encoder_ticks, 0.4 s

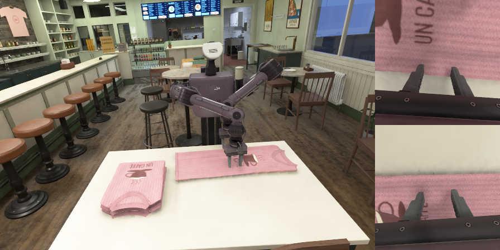R joints 100 -13 -112 62 -73 21 -25, 498 104 58, -1 -1 -100, 19 -98 1, 48. L joints 125 18 -130 137 -48 4 25, 289 91 48, 0 0 -100, 10 -100 0, 48. Torso joints 666. Base. Camera 1468 -55 752, -91 -8 -42, -5 100 -7
3191,1902,768,2751,1218,2282,1763,48,3467,2253,567,3611,1498,2095,2329,48,666,0,0,2048

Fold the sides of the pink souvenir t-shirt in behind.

3159,1889,767,2729,1228,2258,1820,48,3432,2258,574,3604,1480,2070,2322,48,665,0,0,2048
